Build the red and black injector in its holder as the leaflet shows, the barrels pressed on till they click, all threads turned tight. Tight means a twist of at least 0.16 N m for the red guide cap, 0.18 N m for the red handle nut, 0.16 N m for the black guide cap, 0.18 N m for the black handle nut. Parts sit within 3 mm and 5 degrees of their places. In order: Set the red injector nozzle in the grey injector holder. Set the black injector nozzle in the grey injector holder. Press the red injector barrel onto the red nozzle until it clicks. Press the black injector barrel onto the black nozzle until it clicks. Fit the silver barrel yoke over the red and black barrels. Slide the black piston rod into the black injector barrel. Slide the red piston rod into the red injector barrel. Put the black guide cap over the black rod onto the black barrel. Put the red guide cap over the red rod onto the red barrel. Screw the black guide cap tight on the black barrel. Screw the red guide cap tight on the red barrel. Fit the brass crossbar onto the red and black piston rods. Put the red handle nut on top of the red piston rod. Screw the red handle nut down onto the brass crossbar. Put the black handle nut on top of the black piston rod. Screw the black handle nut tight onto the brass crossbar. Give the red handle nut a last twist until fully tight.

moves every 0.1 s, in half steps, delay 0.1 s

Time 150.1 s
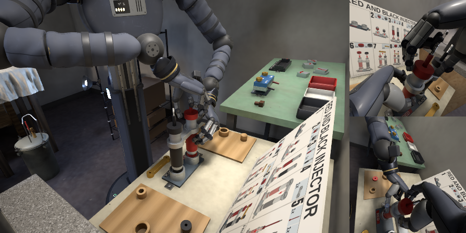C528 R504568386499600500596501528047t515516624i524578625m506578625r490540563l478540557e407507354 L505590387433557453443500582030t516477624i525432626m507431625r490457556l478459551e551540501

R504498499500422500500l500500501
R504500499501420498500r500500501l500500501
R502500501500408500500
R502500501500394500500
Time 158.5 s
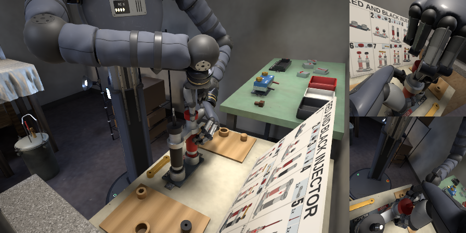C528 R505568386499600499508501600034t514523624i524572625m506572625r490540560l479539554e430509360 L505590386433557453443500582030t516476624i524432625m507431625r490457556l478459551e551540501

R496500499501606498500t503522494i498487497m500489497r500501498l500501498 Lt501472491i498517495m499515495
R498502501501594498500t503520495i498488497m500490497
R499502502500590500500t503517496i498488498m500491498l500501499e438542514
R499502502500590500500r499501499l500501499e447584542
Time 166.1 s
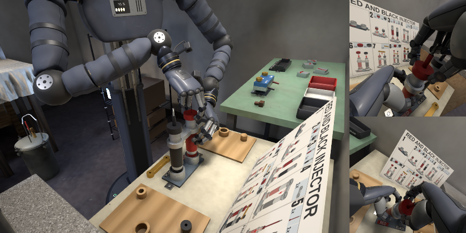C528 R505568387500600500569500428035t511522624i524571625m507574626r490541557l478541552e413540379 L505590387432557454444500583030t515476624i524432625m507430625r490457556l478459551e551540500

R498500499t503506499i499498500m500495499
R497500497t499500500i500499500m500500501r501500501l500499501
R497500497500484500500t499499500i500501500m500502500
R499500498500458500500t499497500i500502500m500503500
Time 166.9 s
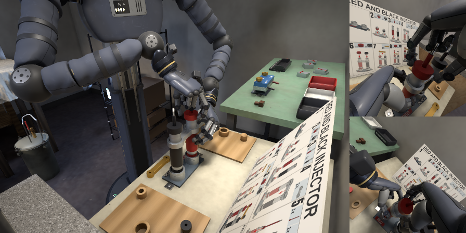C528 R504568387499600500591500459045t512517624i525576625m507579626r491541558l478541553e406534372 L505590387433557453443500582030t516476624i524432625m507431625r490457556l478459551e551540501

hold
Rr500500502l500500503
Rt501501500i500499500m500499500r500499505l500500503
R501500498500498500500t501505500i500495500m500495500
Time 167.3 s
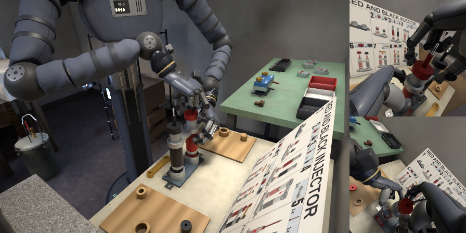C528 R504568387500600500595500468048t514516624i524578625m507578625r490541562l479539557e404533370 L505590387433557453443500582030t516476624i524432625m507431625r490457556l478459551e551540501

R503500497r500500503
Rt500504500i500495500m500495500
R500502500t500503500i500501500m500496500
R499502502500518500500t500499500i500499500m499500500
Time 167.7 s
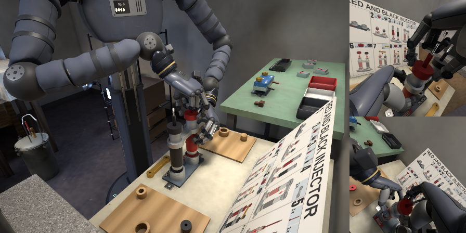C528 R504568386500600500595500469039t515520624i524574626m507573625r490540566l478539560e405532370 L505590387433557453443500582030t516476624i524432625m507431625r490457556l478459551e551540501

R501502504500544500500t501512498i499493499m499494498r500500498l501500499
R503500505500560500500t502524494i499486497m499488496r500500497l501500497
R503500503500564500500t503531490i498484496m500484494r500500497 Lt503471491i498516495m499515495
R501500502500546500500m500483494r500500497l501500497
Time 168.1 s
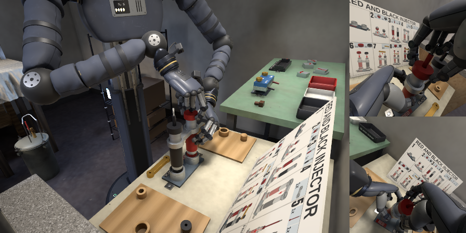C528 R504568387501600500583500444036t513522624i524572625m506573625r490540564l479539558e409538375 L505590387433557453443500582030t516476624i524432625m507431625r490457556l478459551e551540501

R501498502499520502500t509531490i497485496m500481494r500500497
R500498500499506502500t511530490r500500497l500500498 Lt503473491
Rt512528491m499482494r500500497l500500498
Rt512523494i498489498m499486496 Lt503474492i497515495
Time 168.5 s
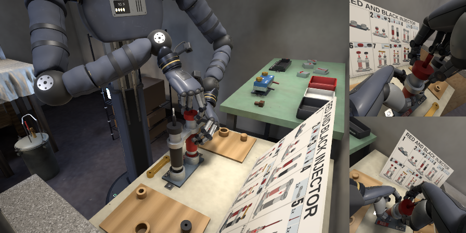C528 R505568387500600500569500428034t509523623i525570625m507573625r490540560l479540555e413541380 L505590387432557454444500583030t516476624i525432625m507430625r490457556l478459551e551540501

R498498499500494500500t506511498i499495499m499493498r500500499e495492488
R497498497500482500500t499500500i499500500m501500500r500500502l500500501
R497498495500484500500t498499500i500501500m500501500
R499498498500494500500t498498500i500502500m500502500r500500501
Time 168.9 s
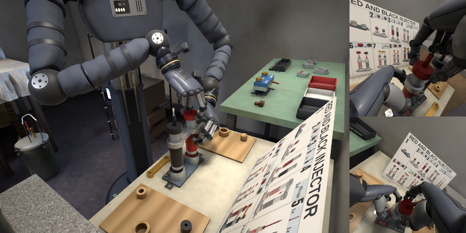C528 R505568387500600500574500433036t510522624i525571625m507574626r490540560l479540554e411539377 L505590387432557454444500583030t516476624i525432625m507430625r490457556l478459551e551540501

R500498500500498500500t499497500i500503500m500503500 Lt503473491i497516495
R500500500t502491500i499508500m500508500r500500502l501500502
Rt504492500i498509499m500506499l500500502
Rt505495501i499505500m500502500r500500502l500500503 Lt503472491m498516494
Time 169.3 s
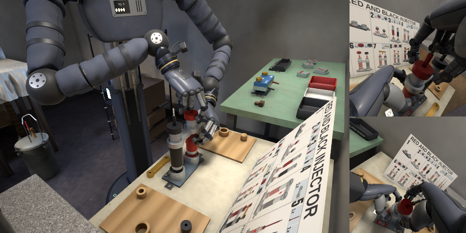C528 R504568387500600500576500435049t510515624i525578625m507581626r490539562l479539556e411539377 L505590387433557453443500582030t517476624i525432625m507431625r490457556l478459551e551540501

Rt503499500r500500502 Lt502473492m498515495
R500488500t502500500m499499500r500500502l500500502 Lt501487497i498507498m500507498
R500470500 L499502502t501500500i500499500m501500500
R502456501t501500500r500501502 Lt500501500i500498500m501498500
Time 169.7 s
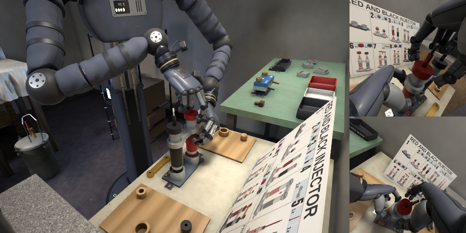C528 R504566387500600500576500435054t514513624i524581625m506581625r490539564l478539559e411538377 L505590387433557453443500582031t517477624i525432625m507430625r490457556l478459551e551540501

R500450500 L499500502t500503500i500498500m500497500
R500444500 L500498500t500503500i500497500m500497500
R499436502 L500496500t499508500i500491500m500492500r500502502l500501501
R500430500e532474482 L509490506i499490500m500492500r500503504l501503503
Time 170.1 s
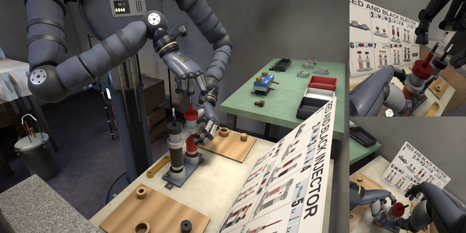C528 R504554387500600500576500435054t515513624i524581625m506581625r490540566l478539559e414536374 L505590387433558454443500582038t517480624i525427626m507426626r490457556l478459551e551540501

R500426500e534464474 L521482514t499505500i499494500m499495500r500502506l501502505
R497428503e530452467 L533474523t499502500
R492436512e525450467 L539468531501502496500r500500503l500500502
R481476526e505466474 L536480545509510484500r500500502l500500502
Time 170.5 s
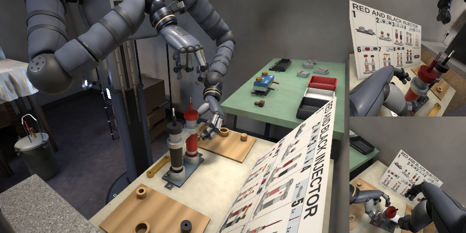C528 R504538387500600500576500435054t515513624i524581625m506581625r490540566l478539559e421528369 L511585391433558454443500582052t515486624i524420626m506420626r490459562l479461556e555536504

R466534541500498500500e477502494 L530500558519518468500r500500502
R456570546500496500500e457532513 L525516567525522455500r500500502l500500502
R456578548e454540523 L519524569526524449500r500500502
R457580544502498501500e451538522 L514530570524526449500r500500502l501500502
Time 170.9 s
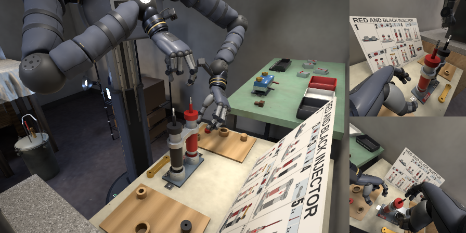C528 R496546396500600500577499437054t515513624i524581625m506581625r490540566l478539559e417527367 L518587404447580472455502589052t515487624i524420626m506420626r490460564l478461558e567521506

R457584536502496501500 L512532572522526448500
R457586520 L510532569520526447500
R459588506500498500500e421526524 L511530565516524448500
R462590486500496500500 L509524552514520456500
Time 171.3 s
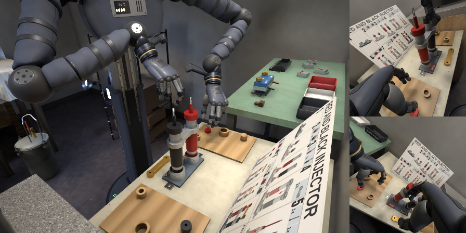C528 R487565402500600500579500438054t515513624i524581625m506581625r490540566l478539559e404535372 L522595421480598493474501596052t515487624i524420626m506420626r490460566l479461560e570514506

R465588468 L504518538510514470500
R469584454500498500500 L503512521505508483500
R473580445500498500500
R474574441500498500500e455480492
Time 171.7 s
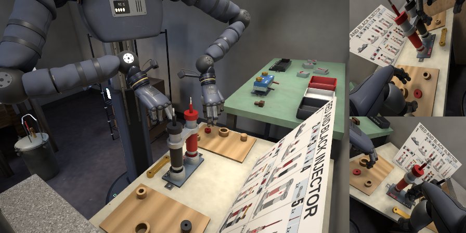C528 R480584395500600500580500440054t515513624i524581625m506581625r490540566l478539559e388536375 L524598428500600499483501599052t515487624i524420626m506420626r490460566l479461560e570515507

R476570444500498500500
R481558454500498500500
R486542467
R493522481
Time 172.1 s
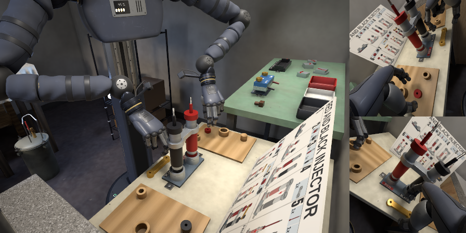C528 R475598384499600500581501441054t515513624i524581625m506581625r490540566l478539559e380533374 L524598428500600500483500598052t515487624i524420626m506420626r490460566l479461560e570515507

R498508493
R501500498
hold
Rt500501500i500499500m500499500
R502510499t500509500i500491500m500491500
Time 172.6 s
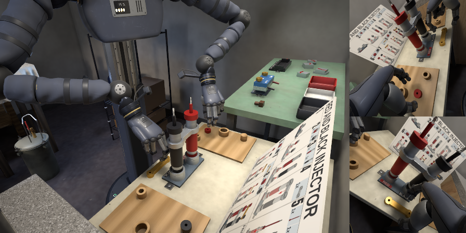C528 R474600382500600500581501441054t515513624i524581625m506581625r490540566l478539559e379532374 L524598428500600500483500598052t515487624i524420626m506420626r490460566l479461560e570515507

R507528496501498498500t500512500i500488500m500488500
R508538494t500508500i500492500m500493500
R506542493t501508499i499496499m500497499r500500499
R505538497t500501500i500497500m500497500r499500500e513510506
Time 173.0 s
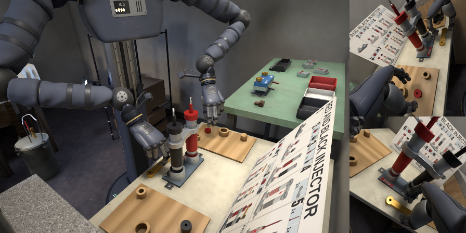C528 R476607381500600501581500442033t515523624i524570626m506571625r490540566l478539559e380534375 L524598428500600500483500598052t515487624i524420626m506420626r490460566l479461560e570515507

R502530499i500499500m500499500
R500518500t501511498i499493499m500494499r500500499l501500499
Rt500501500i500499500m500499500r501500500l501500501
Rt501510498i500495499m500495499r500500499l500500499
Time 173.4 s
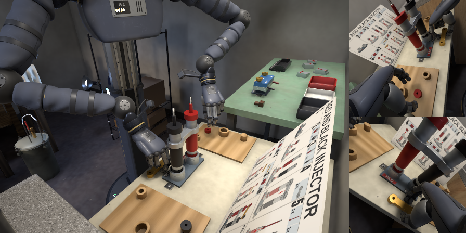C528 R476612381500600501581500442026t515526624i523567625m506568625r490540566l478539559e382536377 L524598428500600500483500598052t515487624i524420626m506420626r490460566l479461560e570515507

Rt499496501i501503501m500502501r500500501l500500501
R500500500i500501501m500501501
R500502500i500497501m500497501
R500504500498500501500i500494500
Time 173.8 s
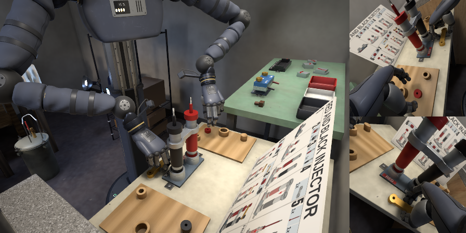C528 R476612381500600500581500442024t515527624i524567626m506567625r490540566l479539560e382536377 L524598428500600500483500598052t515487624i524420626m506420626r490460566l479461560e570515507

Ri500493500m500495500
Rt500502500i500497499m500499499
Rt501509498i499495498m500497498r500500499l500500499
Rt502517496i499492497m500494497r500500497l500500497
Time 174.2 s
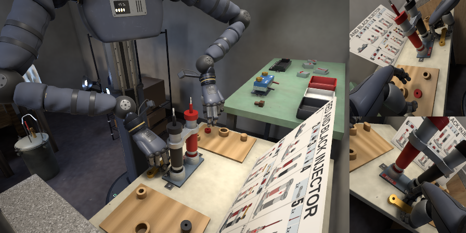C528 R477612381500600499581499442019t515527624i524561626m506562625r490540566l479539560e382536377 L524598428500600500483500598052t515487624i524420626m506420626r490460566l479461560e570515507

Rt502523493i498489496m500490496
R498502499t502520493r500500497l501500497
R495490503i498489496r500500497
R488470507m499491496r500500497l501501498
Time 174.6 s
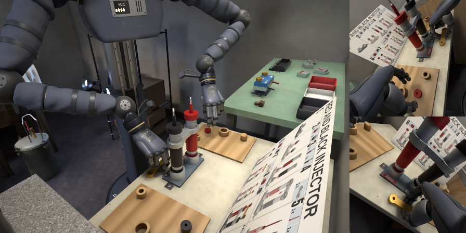C528 R476612381500600499581500442013t515532623i523560625m506560624r490540563l479540556e382536377 L524598428500600500483500598052t515487624i524420626m506420626r490460566l479461560e570515507

R485444510m499490496r500500497l500500498
R484422512e478472482
R491408512r500501497l500500498e486468475
R500402508e494472476
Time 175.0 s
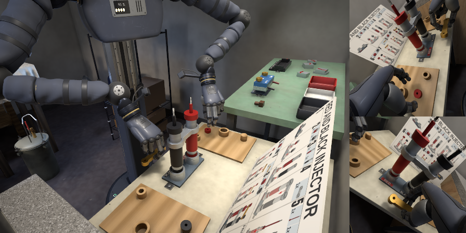C528 R473599383500600499581500442013t515532623i523560625m506560624r490540559l479540554e378533375 L524598428500600500483500598052t515487624i524420626m506420626r490460566l479461560e570515507

R505400505e500474475
R505398505r499501498l500501498e507472473
R503398505e512472472
R503398505e517474474
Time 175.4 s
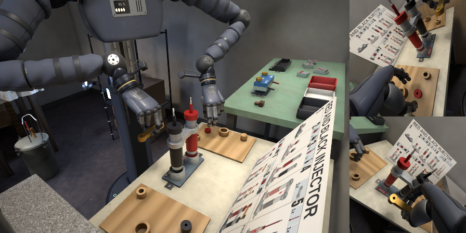C528 R474577385500600499581500442013t515532623i523560625m506560624r490541557l479541552e377526369 L524598428500600500483500598052t515487624i524420626m506420626r490460566l479461560e570515507

R505398505r500502499l500501499e524474473
R505400505e531472471
R514404502500502500500e542472468
R528410495
